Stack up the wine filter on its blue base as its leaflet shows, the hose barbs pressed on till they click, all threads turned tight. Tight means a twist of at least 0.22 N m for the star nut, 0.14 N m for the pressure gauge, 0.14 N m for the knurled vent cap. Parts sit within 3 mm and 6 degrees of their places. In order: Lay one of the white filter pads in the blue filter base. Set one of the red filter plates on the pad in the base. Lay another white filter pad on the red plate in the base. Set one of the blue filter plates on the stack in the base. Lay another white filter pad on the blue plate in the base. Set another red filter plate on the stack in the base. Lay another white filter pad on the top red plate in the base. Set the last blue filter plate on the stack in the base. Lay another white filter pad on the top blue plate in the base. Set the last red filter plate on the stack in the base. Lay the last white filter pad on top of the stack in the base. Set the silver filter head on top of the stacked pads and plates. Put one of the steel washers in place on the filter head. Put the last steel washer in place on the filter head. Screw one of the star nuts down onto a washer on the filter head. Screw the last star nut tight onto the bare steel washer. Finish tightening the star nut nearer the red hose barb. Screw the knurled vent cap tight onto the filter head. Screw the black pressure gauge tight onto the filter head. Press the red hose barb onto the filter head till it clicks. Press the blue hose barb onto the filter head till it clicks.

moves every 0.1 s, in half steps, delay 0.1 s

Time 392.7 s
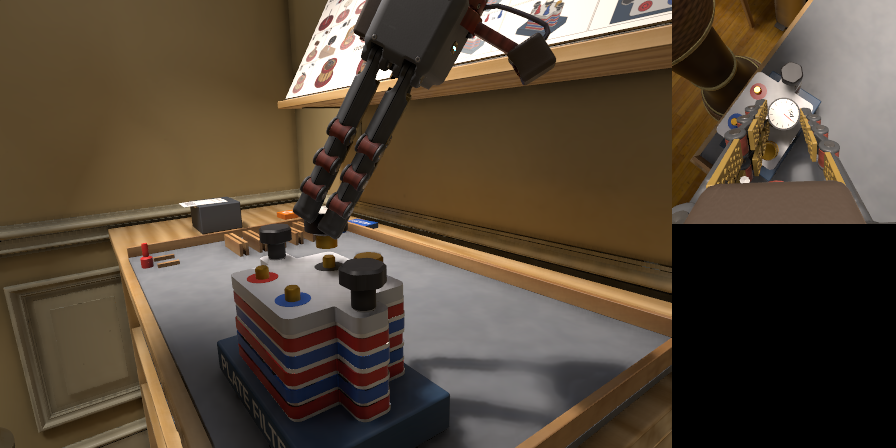C513 R502515338453586519537500593038e473370310

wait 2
R499496499
R499500499501500499500
R500504500
R501508499
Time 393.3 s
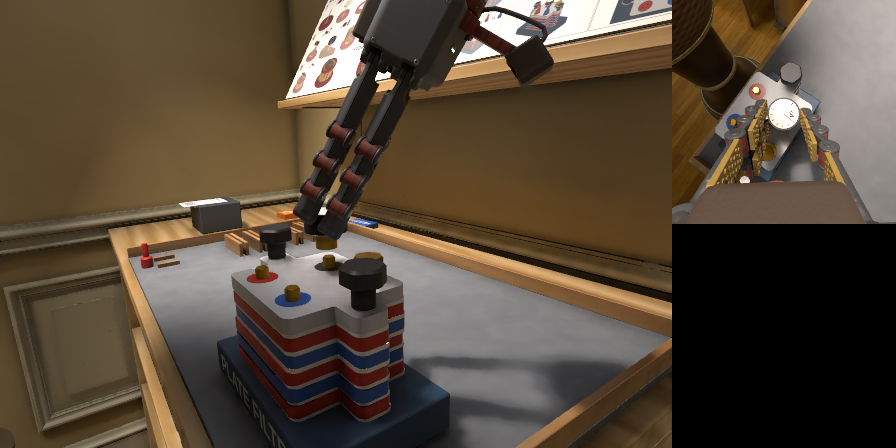C513 R502515338454587519537500593038e473370310

R501506499
R499506499
R499504499
R497504497
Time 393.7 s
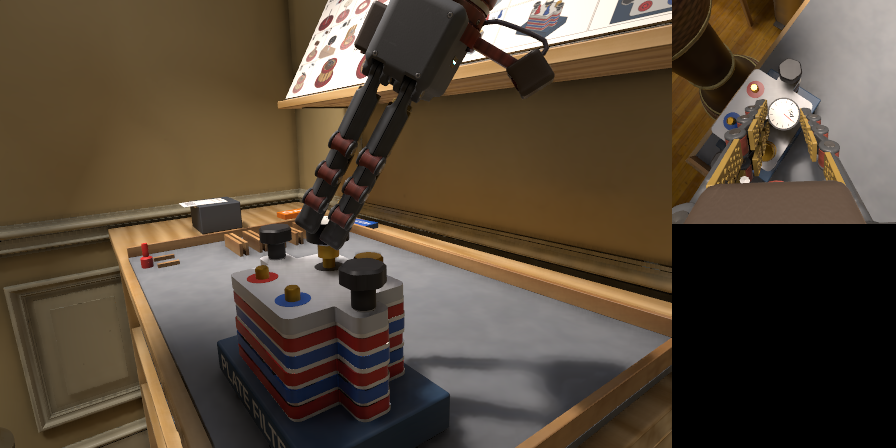C513 R502518338454587519537500593038e474372310

R499504499
R499506499
R499506499
R499496499
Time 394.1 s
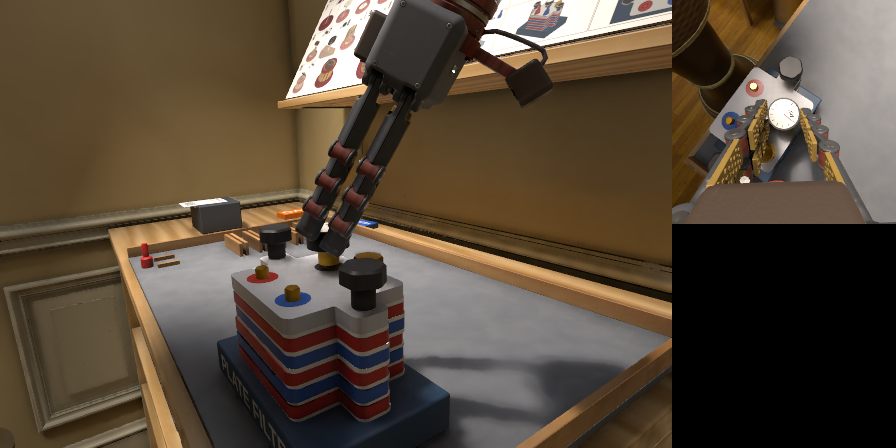C513 R502519338453586519537500593038e475373310

hold
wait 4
R499498499500500500514
hold
hold
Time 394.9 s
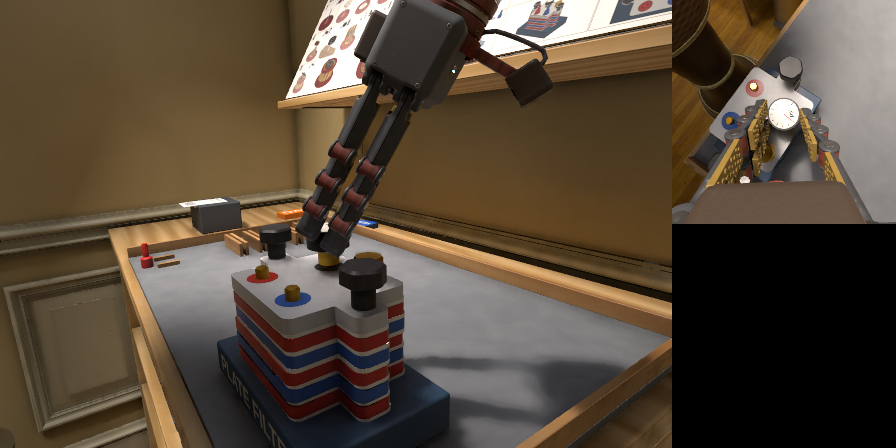C513 R502519338454587519537500593038e475373310

hold
hold
hold
hold
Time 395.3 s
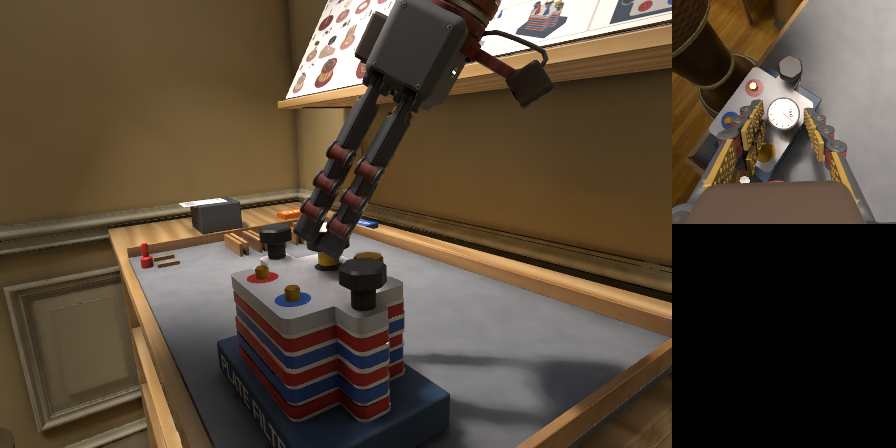C513 R502519338454587519537500593052e475373310

R496496499498500493500
R496494499495500485500
R493492499490500475500
R490494502487500467500
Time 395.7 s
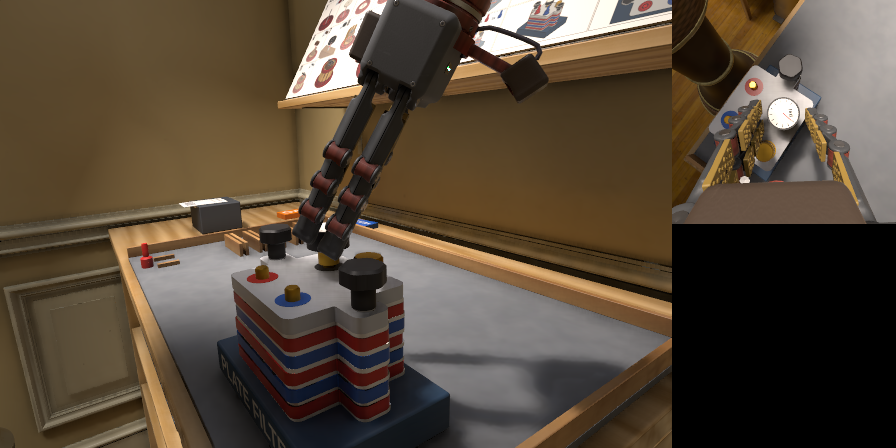C513 R502519338460590517537500593052e470369311

R490494502485500460500
R490492502483498459500
R492492501485500463500
R494494500488500468500
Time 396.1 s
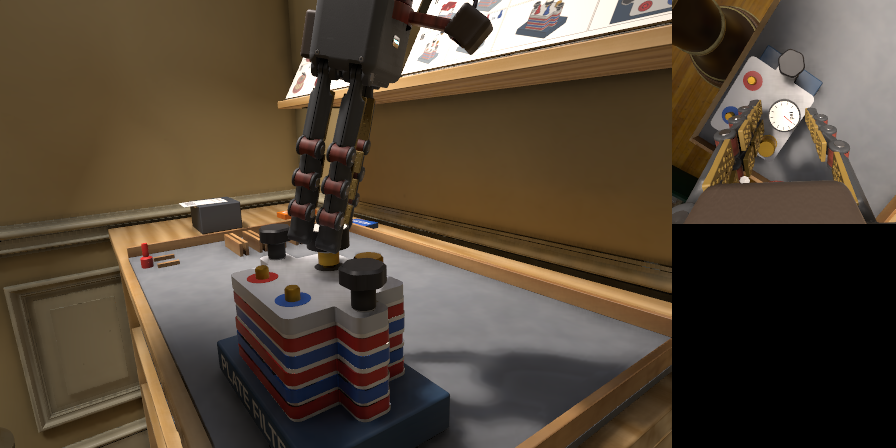C513 R500518339482598507537500593052e460361314

R497496500491500476500
R499496499493500486500
R497496497497500495500
hold
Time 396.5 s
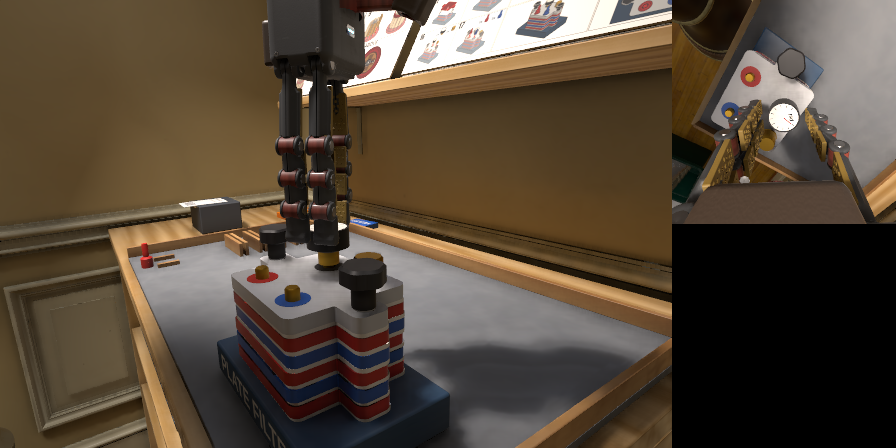C513 R499518340500600500537500593052e453357317

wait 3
R498496496
hold
hold
R498498496
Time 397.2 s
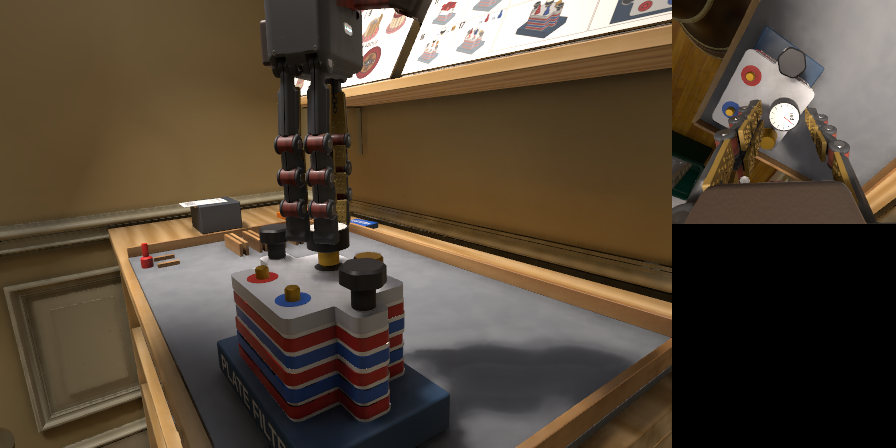C513 R499517339500600500537500593052e452357317

R500500497501500499481
hold
hold
hold
hold
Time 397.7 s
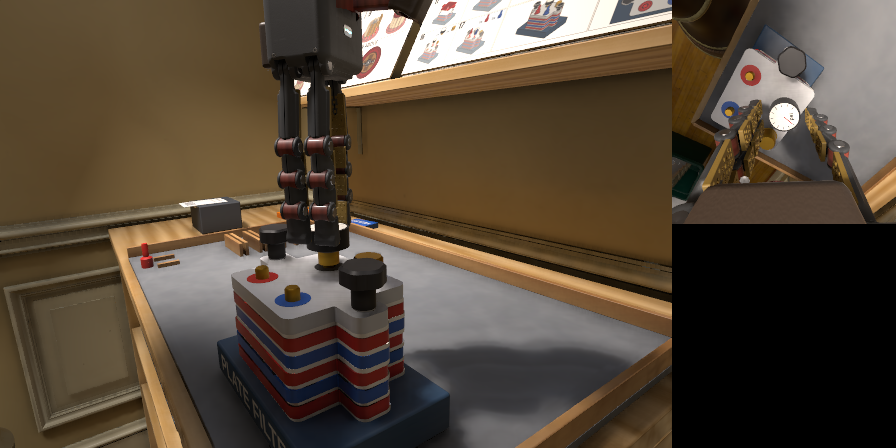C513 R499518339500600500537500593050e453357317

hold
hold
hold
hold
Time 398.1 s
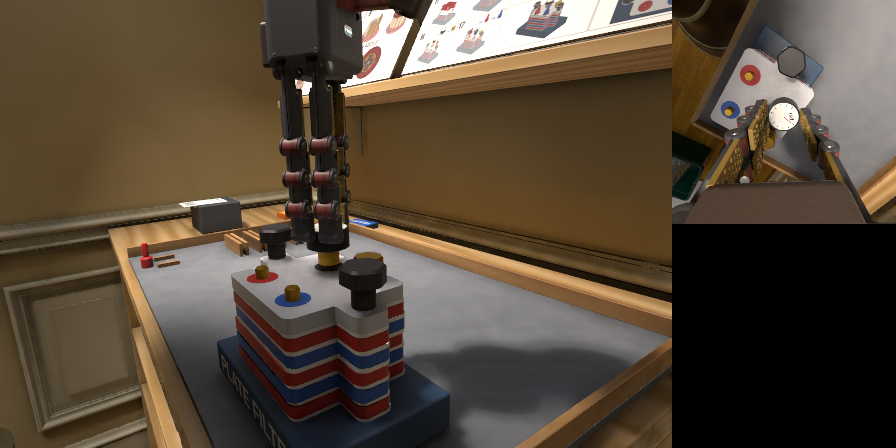C513 R499518339501600500537500593038e452357317

hold
R498498496500548500500
R498498496500596500500
R498498496499622501500
R497498497499622501500
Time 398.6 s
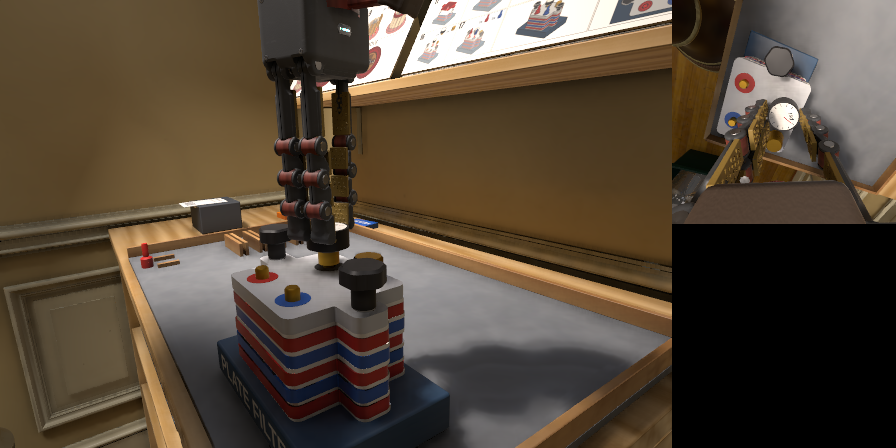C513 R499518339501600500565499576038e453357317

R497498497500622500500
R498498496500622500500
R498498496500622500500
R498498496500622500500
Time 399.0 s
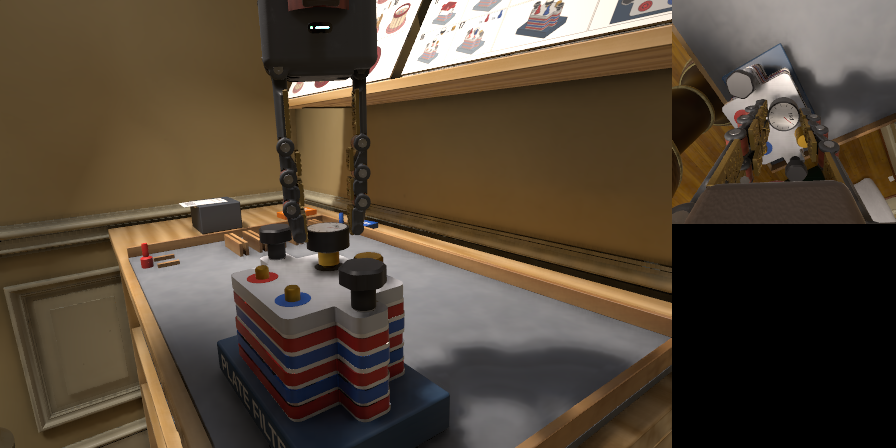C513 R499518339500600500600500500038e453357317

R500498497500624500500
R500498497500624500500
R500498497500622500500
R500498497500622500500
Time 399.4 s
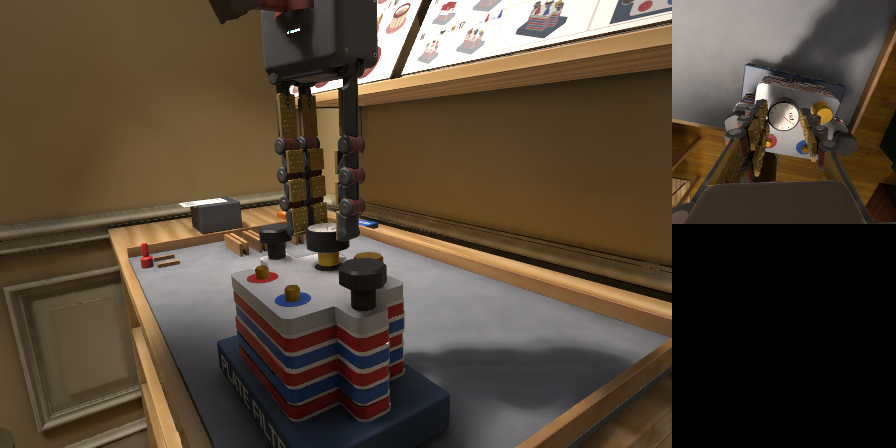C513 R499518339500600500556500417038e453357317

R500498497500622500500
R500498497499622499500
R500498497499622499500
R500498494499622499500
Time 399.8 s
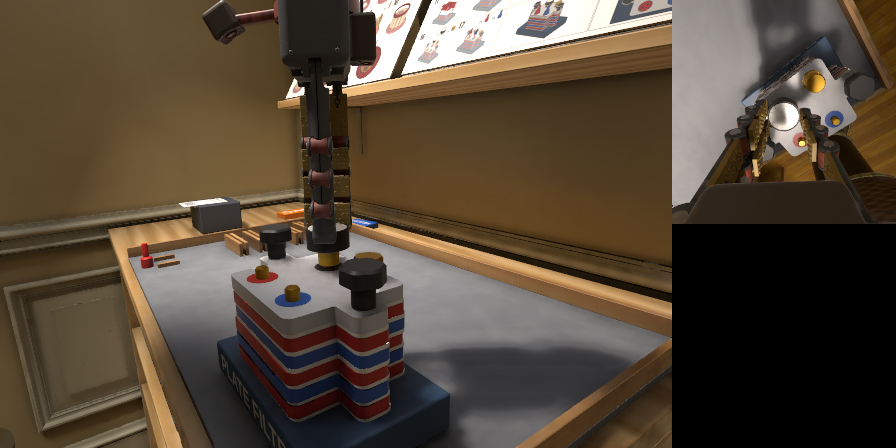C513 R499518339500600500474500403038e453357317

R500498494500624500500
R500498494500624500500
R500498494499622499500
R500498494497622500500
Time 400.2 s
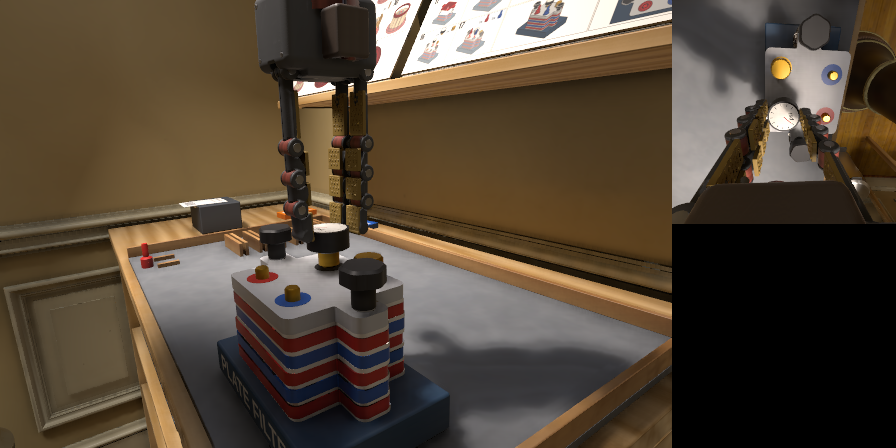C513 R499518340500600501409500458038e453357317

R500498494499622501500
R500498494500622500500
R500498494500622500500
R498498496497614500500
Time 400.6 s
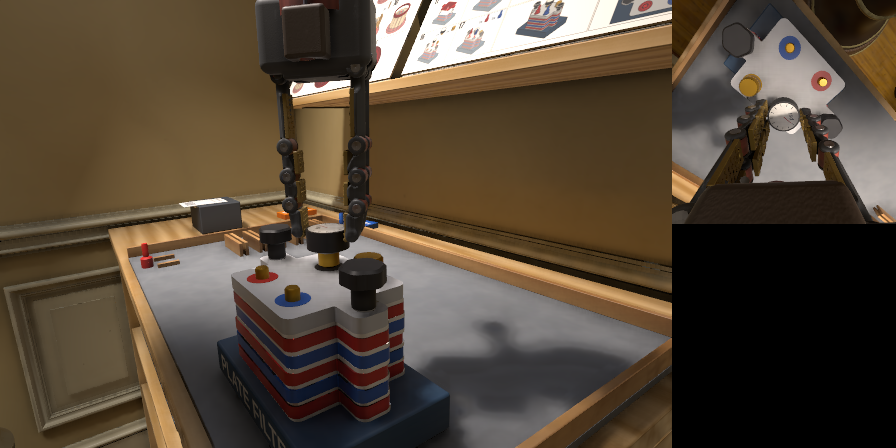C513 R499518340500600501409500542038e454357317

R498498496497574500500
R497498495500530500500
R497498495500506500500
hold
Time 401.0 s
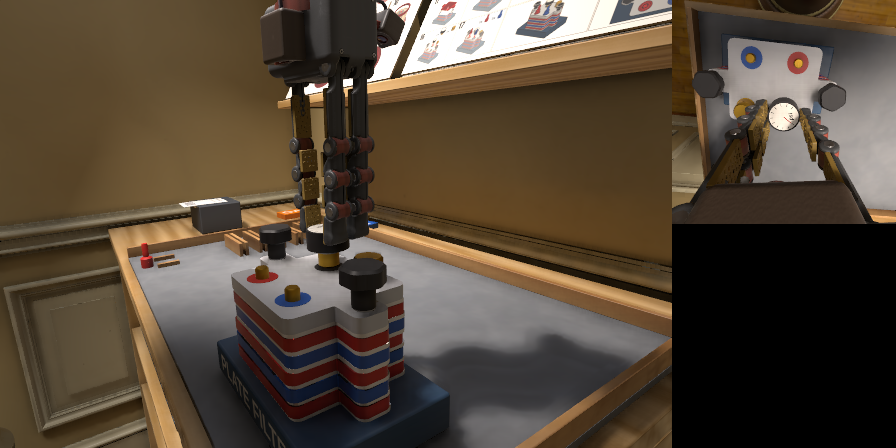C513 R499518340500600501436500576038e454357317

hold
R500496497500500500500
hold
hold
hold
R500496497500500500500
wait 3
R500496497500500500510
R500496497500500500507
